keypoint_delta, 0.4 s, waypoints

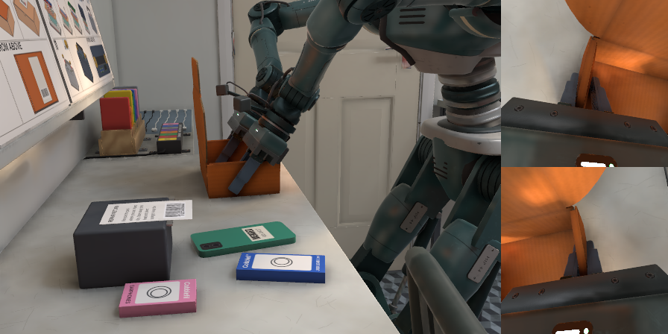R -74 281 1125, -58 81 -10, -18 -1 98, 9. L -37 279 924, -59 80 -10, -19 -2 98, 22. Base. Camera 302, -1 26 97, 100 3 0

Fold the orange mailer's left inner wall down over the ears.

R501501500499499507501499488 L497504497506503483502501507 B500500500
